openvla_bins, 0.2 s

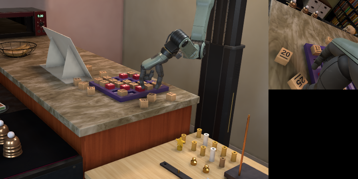R 76 -18 1598, -5 94 34, -100 -4 -3, 26, tips 19 25 149, 19 88 150, 8 52 90, -13 49 80. Base. Camera 585, 4 -94 -33

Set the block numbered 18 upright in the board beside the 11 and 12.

153 131 130 130 85 112 59 128 128 128 128 128 128 128 128 128 128 128 128 128 128 128
